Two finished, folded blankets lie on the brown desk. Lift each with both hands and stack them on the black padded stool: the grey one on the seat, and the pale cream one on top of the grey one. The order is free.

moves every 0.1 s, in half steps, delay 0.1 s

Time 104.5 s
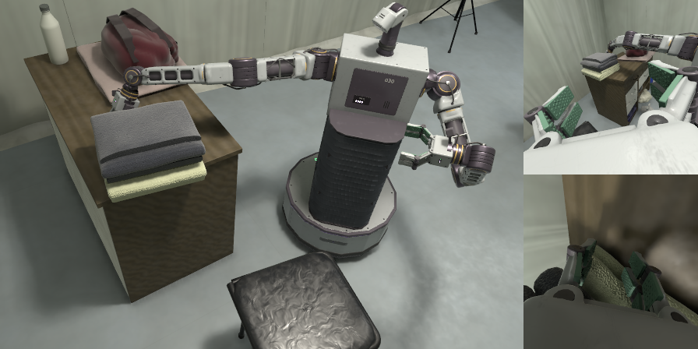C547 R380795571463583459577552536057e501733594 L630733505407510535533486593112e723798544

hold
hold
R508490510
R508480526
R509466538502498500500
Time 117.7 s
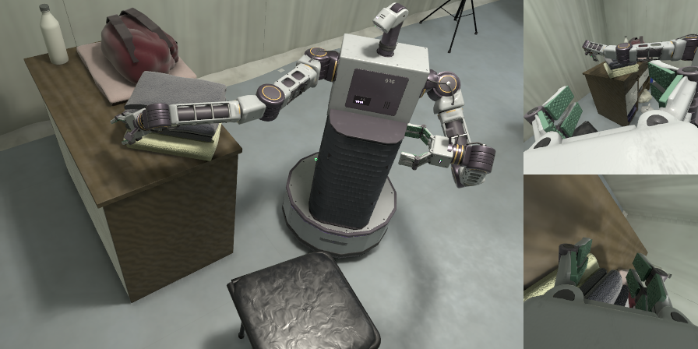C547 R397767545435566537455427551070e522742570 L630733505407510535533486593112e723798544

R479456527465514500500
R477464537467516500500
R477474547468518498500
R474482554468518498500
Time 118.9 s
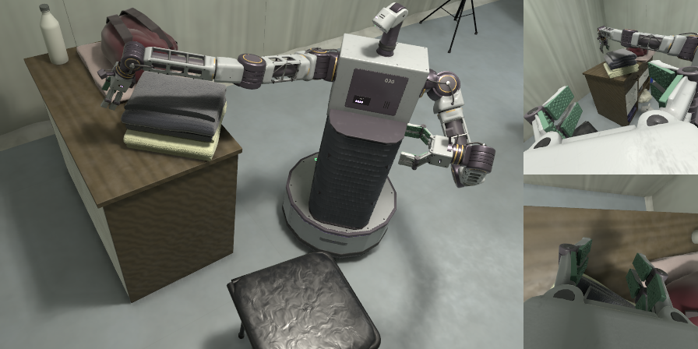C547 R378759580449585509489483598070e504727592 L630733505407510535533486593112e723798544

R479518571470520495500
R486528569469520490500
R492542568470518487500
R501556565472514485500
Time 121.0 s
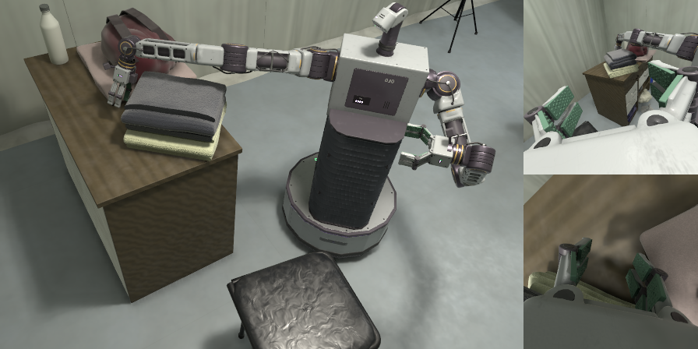C547 R375788611471593476518530594070e492732615 L630733505407510535533486593112e723798544

hold
R510500500498500498500
R518506499499498494500
R522512500499496492500
R526516501498496489500
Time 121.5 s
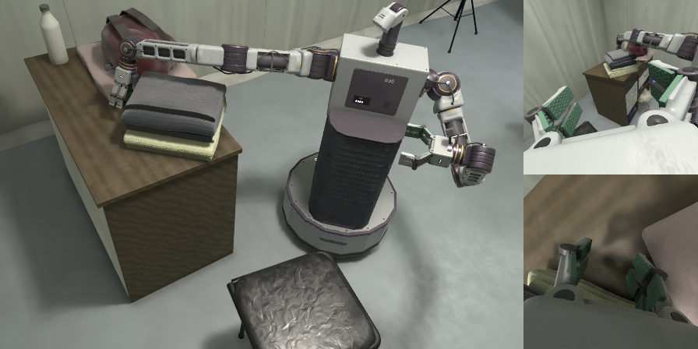C547 R378790611475594475518529594070e492732614 L630733505407510535533486593112e723798544

R530518501498496487500
R533518500499496486500
R535516498499496486500
R537516498499494486500
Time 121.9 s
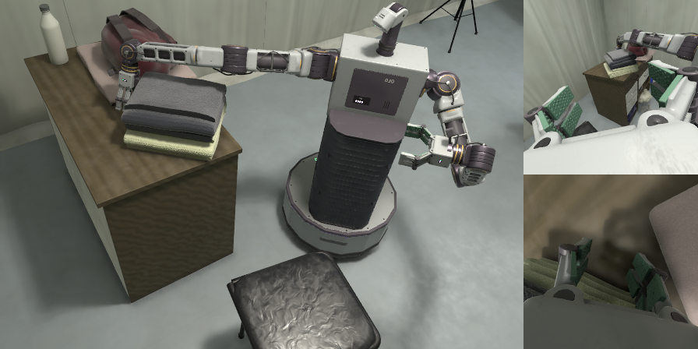C547 R384795611486595473518529594070e492733614 L630733505407510535533486593112e723798544

R541512499497494483500
R541510499497494483500
R537504498498494487500
R533500496497496491500
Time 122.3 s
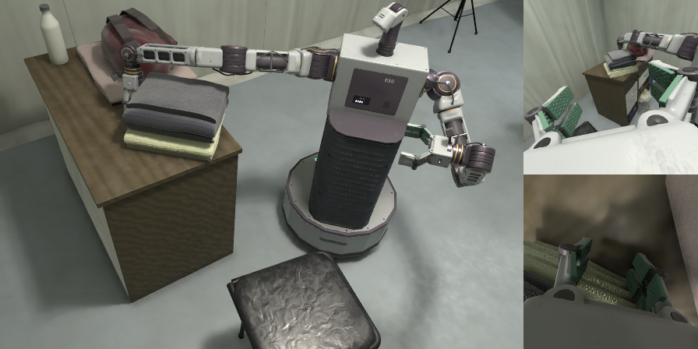C547 R392798610500596471517528594070e492734615 L630733505407510535533486593112e723798544

R532498491497498495500
R533496486496498499500
R536494480496498499500
R541494477494498499500
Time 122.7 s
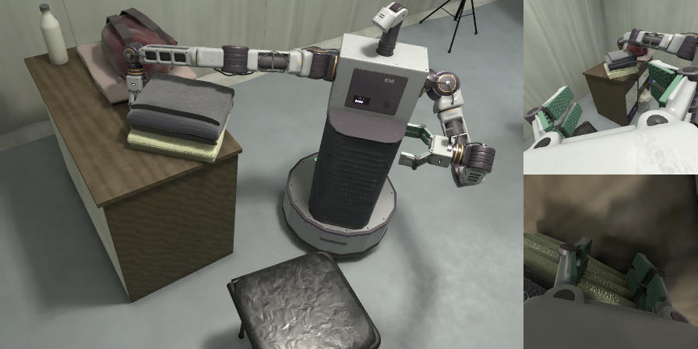C547 R398797608505595469517530594070e494731610 L630733505407510535533486593112e723798544

R543494475494498499500
R543492475494496499500
R545490476492496499500
R547492478492498499500
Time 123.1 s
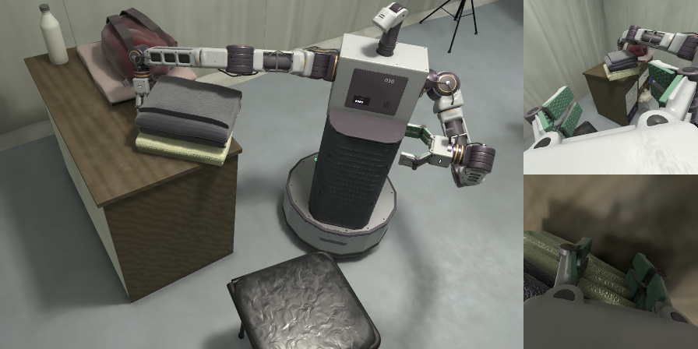C547 R406797603508593464515534593069e499726602 L630733505407510535533486593112e723798544

R547492476492496497500
R547490476492496497500
R545490477492496497500
R542492479492496497500
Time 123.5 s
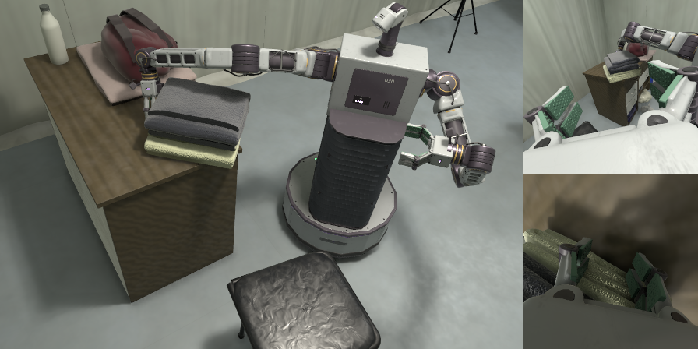C547 R415796599511591460514538591069e504721596 L630733505407510535533486593112e723798544

R538492480492496497500
R536490482494498497500
R531490485494498497500
R527492486494496497500
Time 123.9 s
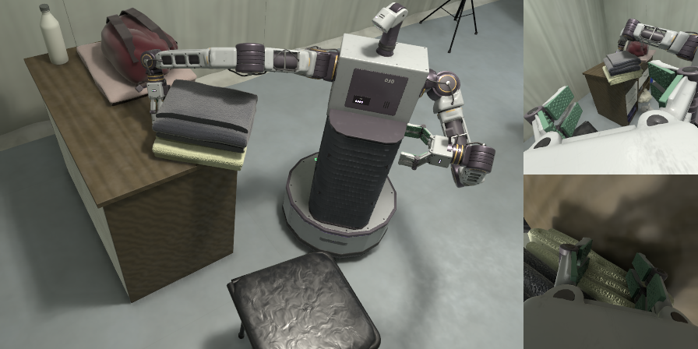C547 R422796595513589457514541590069e508718593 L630733505407510535533486593112e723798544

R522494490
R518494491496498497500
R513492496
hold
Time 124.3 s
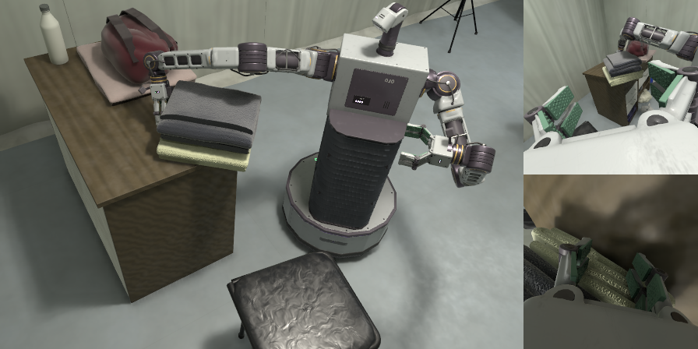C547 R425796594515589456513542590069e509717592 L630733505407510535533486593112e723798544

hold
hold
hold
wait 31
R498492500498500500490 L490498510496498499460
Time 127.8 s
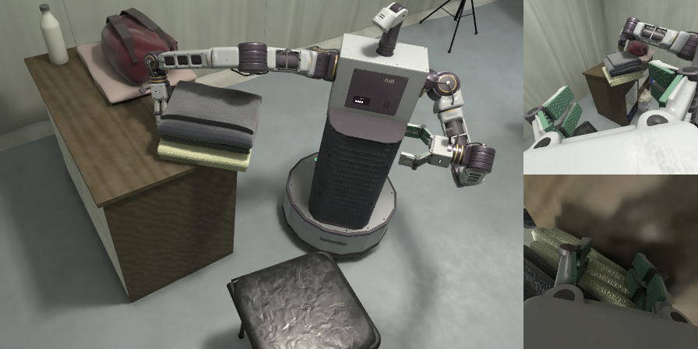C547 R425796594515589456513542590069e509717592 L630733505407510535533486593112e723798544

R494492501498500500490 L474500520490498498460
R487490504498500500490 L456500531486496498460
R483488503498500502490 L444500539483494495460
R482478501496500501490 L431502547479494494460
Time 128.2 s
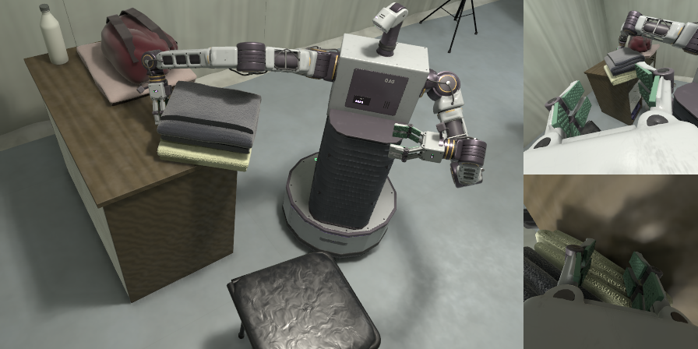C547 R422795594515588455513543589052e507717594 L621733511406516531530494595065e721797543

R484470499494500501490 L420502553475492493461
R490466498492500499489 L412502560473490493500e468488484
R497462495490500498500 L410502561471490493500e463482481
R501460496490500500500 L408504561471492493500e461478479
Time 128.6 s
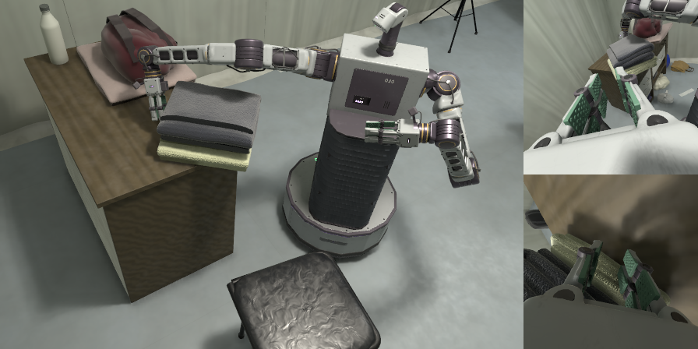C547 R419789593516586451513548587038e505716598 L601735523406526521525511596026e715795539

R501460494490500500500 L410502559473492493500e455474478
R501462494492500501500 L410502561473490493500e447470476
R501462494490500500500 L410502561471490493500e441466477
R503460494490500500500 L410504561471490493500
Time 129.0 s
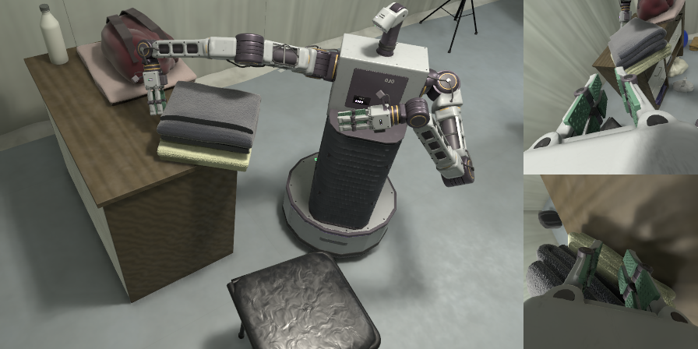C547 R419781591516582445513554583038e506712600 L581736535407535509520530593026e704788535

R501460496490500498500 L410502559471490493500
R501462494490500498500 L410502559471492493500
R501462494490500498500 L408502561471492493500
R503460494490500500500 L408504561473490493500
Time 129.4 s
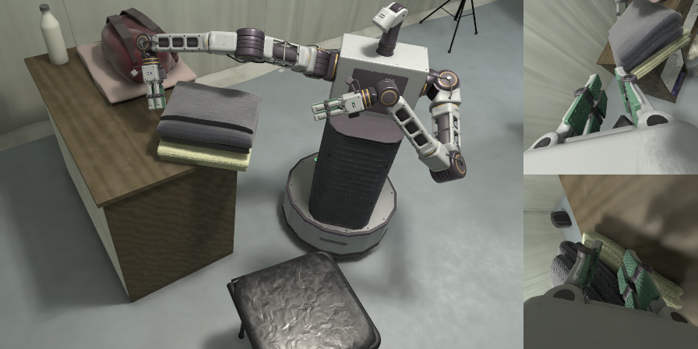C547 R419773590516578439514559579038e506709603 L561737548409540495517548586026e689777531

R503460496490500500500 L410504561472490495500e406452506
R503460494490500500500 L411508557472490495500e408454512
R501460494492498499500 L413518556473492493500e411458519
R501462494492498499500 L423538545479494494500
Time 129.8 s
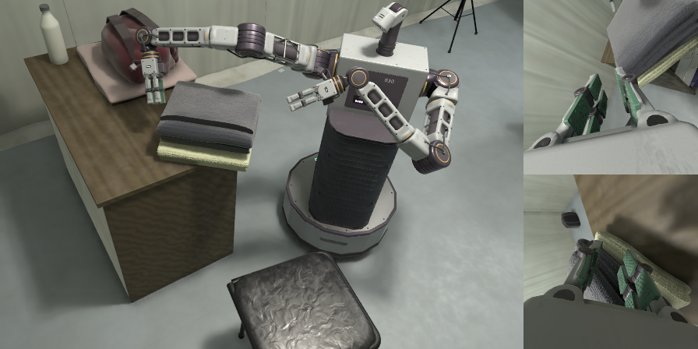C547 R419765589517573434513564575038e506706605 L541740560411543481515564576026e670767533

R503466496492500499500 L439556534484494497500
R503466494492500501500 L460564519
R503470496492500501500 L478562510
R504478499 L489550502500500500500
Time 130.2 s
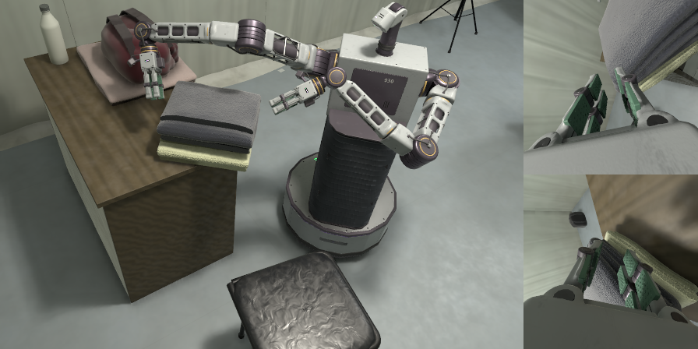C547 R419759588517570430514569572038e507704607 L531753565413542476514569572026e663769536

R502486498496500499500 L494534501
R502490498 L498518502
hold
R504496503
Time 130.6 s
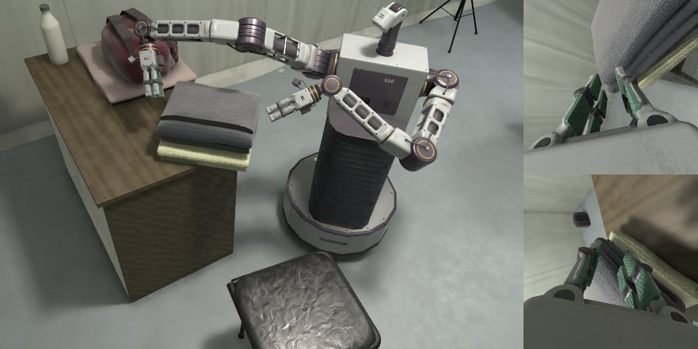C547 R419758587517568429514570570038e507704608 L530758565413542476514569571026e663771537

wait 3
L504494501
hold
L504494503
L504496503
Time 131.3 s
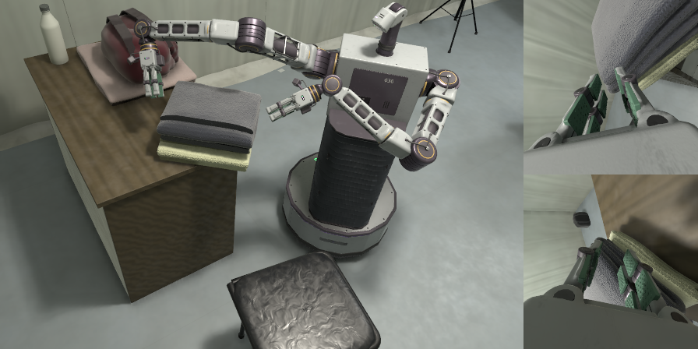C547 R419758587517568429514570570038e507704608 L530758565413542476514569571026e663771537

hold
hold
R502500500 L502500500
R502510500e495518503 L502512500e496516501
R504528503e495534503 L502530500e496534501
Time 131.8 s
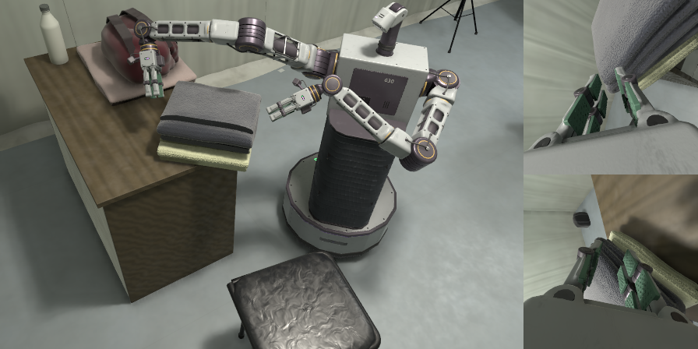C547 R419759587517568429514570570038e506705608 L530759565413542476514569571026e664772537

R504544503e496548501 L502544502e498546502
R502548502e494552501 L502548502e500546502
R502540502e496548501 L504542503e498542502
R504534503e496546501 L504536501e498540502
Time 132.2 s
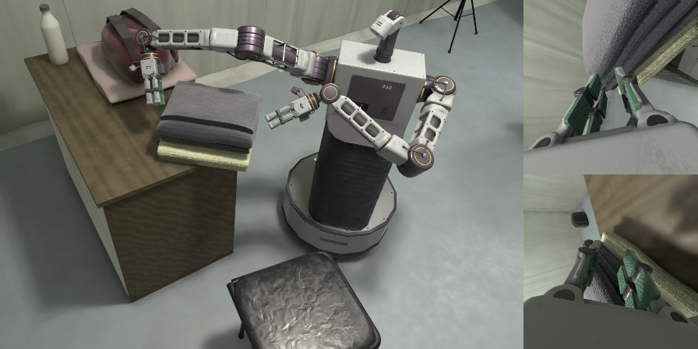C547 R419770587517568429514570570038e506714608 L530769565413543476514569572026e664782537

R504534501e498544502 L504534501e496540501
R502534500e496546501 L502534500e496540501
R502524500e497542504 L502524502e494532501
Re497528504 L502510502e494518501
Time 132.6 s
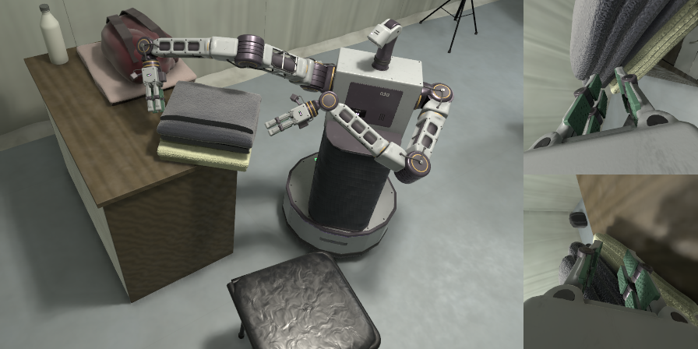C547 R419777587517568429514570570038e506722608 L530777565413543476514568572026e664790537

hold
hold
hold
hold
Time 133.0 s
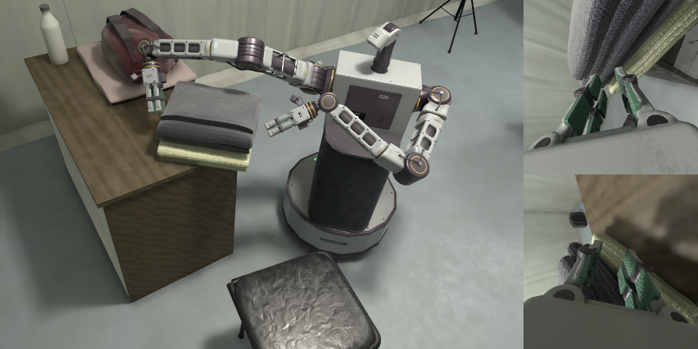C547 R419777587517568429514570570038e507723608 L530777565413542476514569571026e663791537

R502498502
R506496501 L498496502
R514496500 L491498505
R523498498502500500500 L483498505
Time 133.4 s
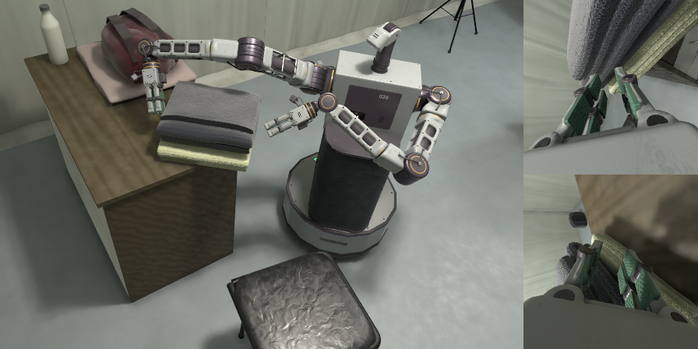C547 R420777587517568429514570570038e507722607 L529777565413543476514569572026e662790537

R529500497 L477498506e478488508
R532498493 L472498507e479466502
R534498494 L470498509e480454500
R535496496 L470496509e479456502
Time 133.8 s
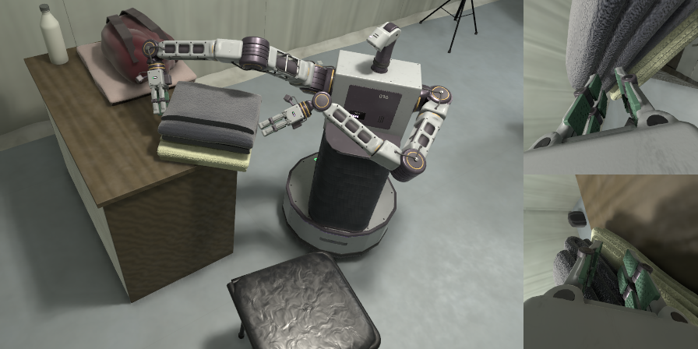C547 R425778586517569429514569571038e512719603 L523777566413543476514569572026e658784538

R535496496 L472498507e481466505
R534496494 L474498508e481470507
R530496493 L478498508e482474507
R525492494 L481494507e482472507
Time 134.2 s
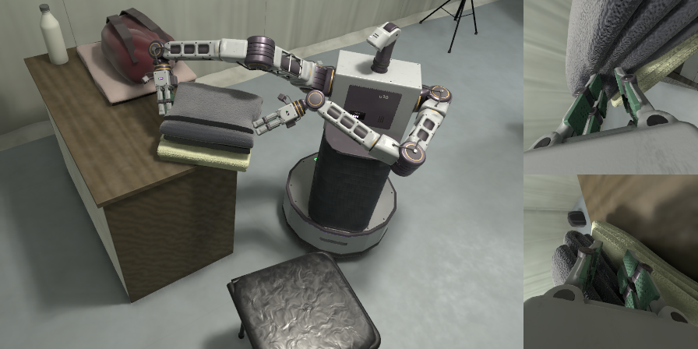C547 R430778585516569430514569571038e516716600 L518777567413542476513569571025e656778538

R519488495 L487490506e489474504
R515480497 L491482506e487474506
R513472496 L493474505
R513464496 L493466505
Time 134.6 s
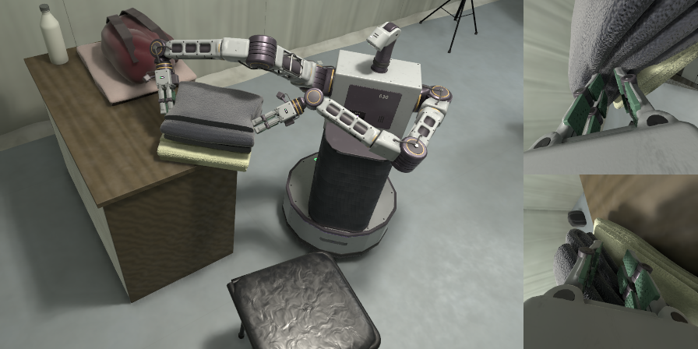C547 R431775585516569430514569571038e517715600 L518775567413543476514569571025e656772538

R513454496e509480518 L493456505
R513448496e510474526 L493450507
R513444496e509480520 L493446507
R513446496 L491448506
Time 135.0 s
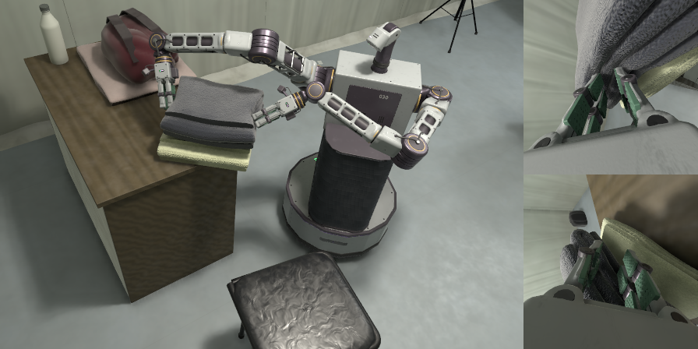C547 R431766585516570430513569571038e519710604 L518765567413543476514569571025e655768538

R513452496 L491456506e486474510
R513460496 L491464506e490464508
R513468496498498498497 L493472505e490462508
R513478496498498498508 L493480505e493476507
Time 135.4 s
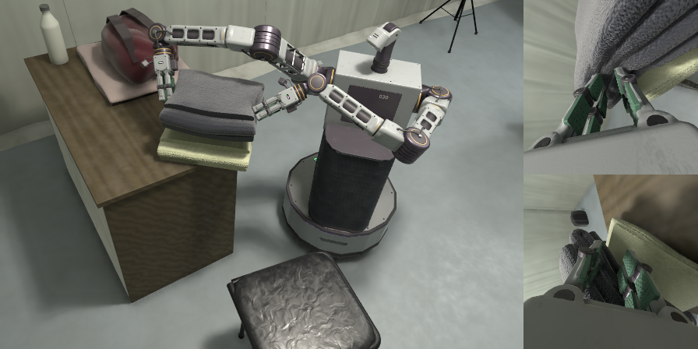C547 R431759585516570430513569571036e521709605 L518759567413543476515569571025e655760539

R513486496499498496510 Le488490508
L491494506
R513492498499500496490
R513492498498500498490 L493494507
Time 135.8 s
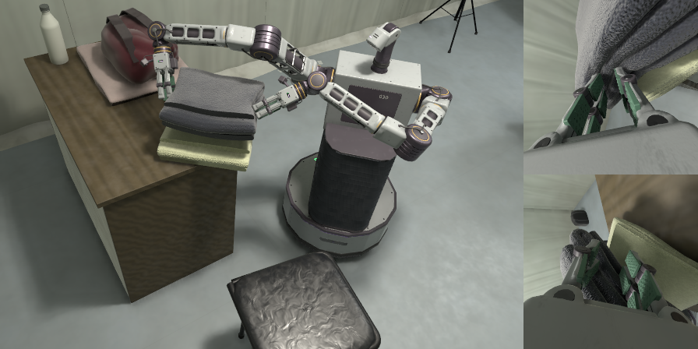C547 R431759585516570430513569571045e521709605 L517758567413543476515569571025e655759539

hold
hold
hold
hold
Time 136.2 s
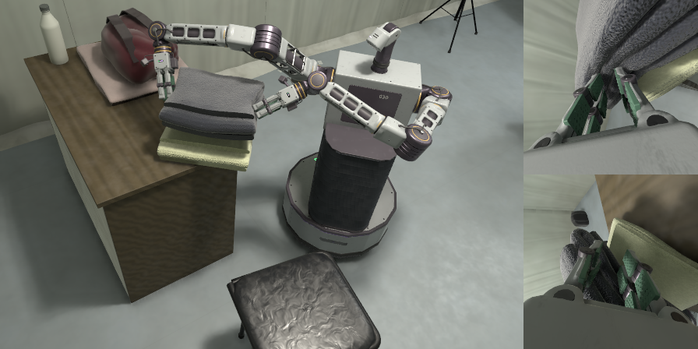C547 R431758585515570430513569571038e521709605 L518758567413543476515569571025e655759539

hold
hold
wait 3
R514492488499498496500 L494496499
R518492479499496496500 L497496491502498502500
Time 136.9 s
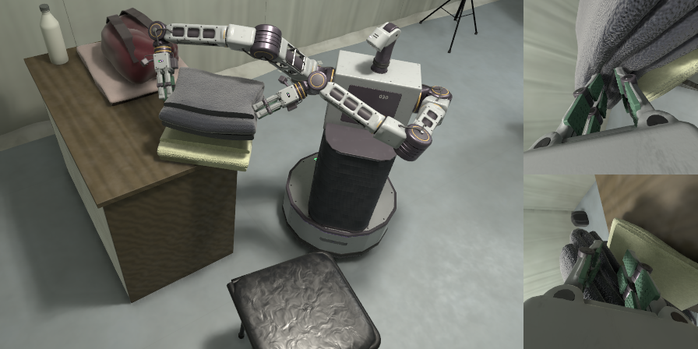C547 R431758585515570430513569571038e521709605 L518758567413543476515569571025e655759539

R522492467 L503496484502496502500
R524492458498496498500 L506494477500496502500
R528492446498494498500 L510494469500496502500
R532492437499492496500 L513494464502494502500
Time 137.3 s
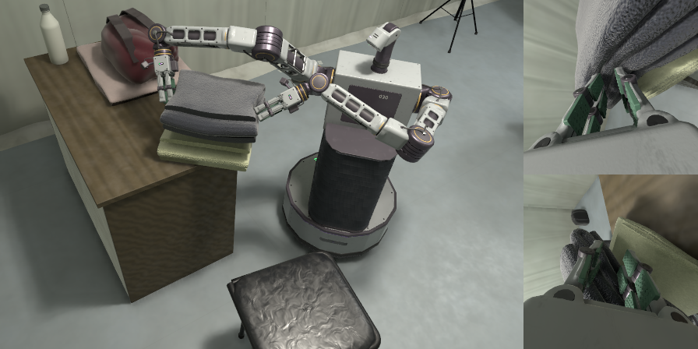C547 R433758578517570430511569571038e523709602 L520758562414544474513569572025e659759537

R533492427499492496500 L516496454500492502500
R537492417498492498500 L520496447500492502500
R541492408498490498500 L523494439500492502500
R547492399499490496500 L528494432500492502500
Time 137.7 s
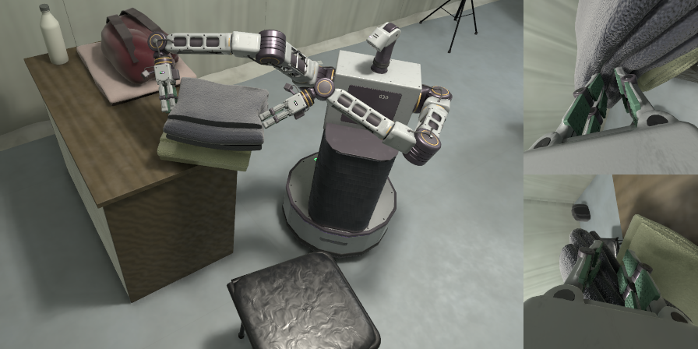C547 R438759563520570431508569572038e527710596 L525758551415544470510568572025e666760533

R549492397501490496500 L531496428500490502500
R553492396498490498500 L531496426502490502500
R555492396498492498497 L533496427502492502500
R556492400499494496496 L536496425500494502500
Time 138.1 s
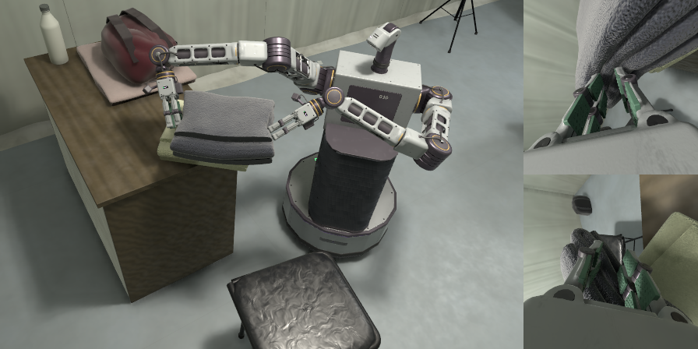C547 R445759542525570433503569573037e532712588 L533758535417544465505568573025e675762530

R559490399499494496509 L538494423499494504500
R561490399499492496500 L538494422499494504500
R562490401498492498500 L540496422500494502500
R562492401498494498500 L540496424500494502500
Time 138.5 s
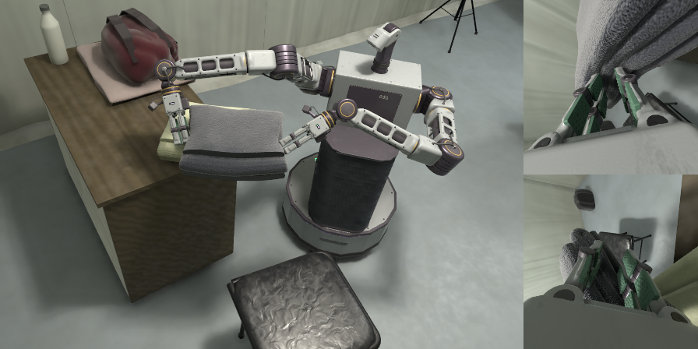C547 R455759521528570434500568573037e537715582 L543758518419544462502568573025e686764527

R566498404 L542502422
R567508406499496496500 L545512421500496502500
R568528415 L544532427
R564548424 L538552434
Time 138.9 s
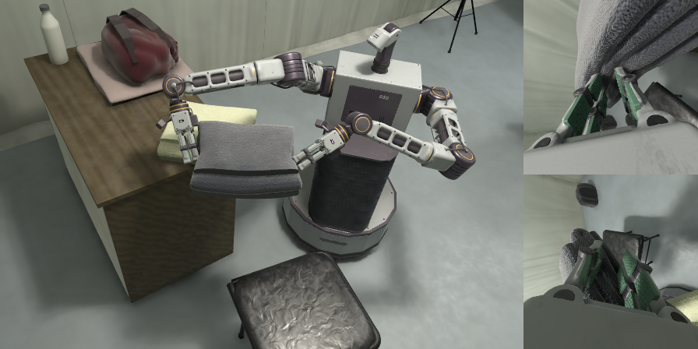C547 R465761501530570435499568573037e543719575 L554760500420544459500568573026e697768526

R561562432 L535568439
R560568438e523528472 L535574443
R561570442 L536574447
R561568444 L536574447498500502500
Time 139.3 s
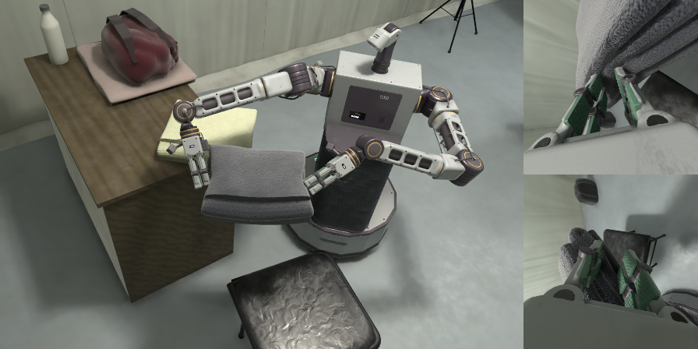C547 R475776488530570435499569573037e548724569 L564775487420544459500568574025e707777526

R561568444498500498500 L536574447
R563570444 L536576447500502502500
R564570446 L538574448
R562570446499502496500 L538574448500502502500e521524508
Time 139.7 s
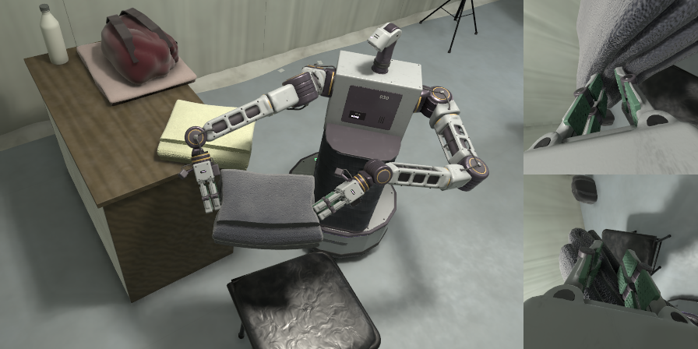C547 R484793477529570434499569573037e553731564 L573792475419544460500568573025e715784528

R562570446 L535572449
R564570446e528560470 L536572447498502502500
R564568448498502498500e530564469 L537572450
R566570449 L539572450500504502500
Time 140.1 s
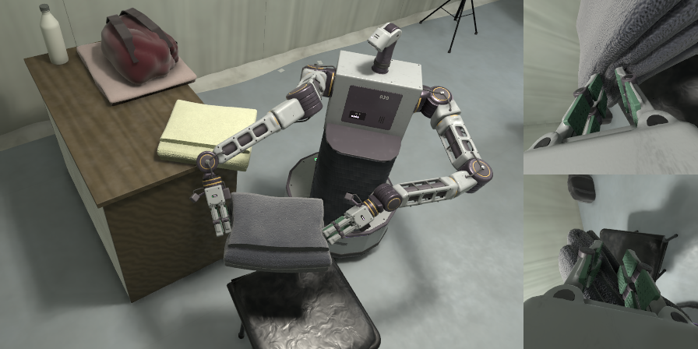C547 R494809466528570434500569573037e559741558 L583809463419544461502568573026e721788530

R568570451499502496500 L539570450
R567568453499504496500 L539572452500504502500
R567568455 L539572452500506502500
R569566455498504498500 L539572452
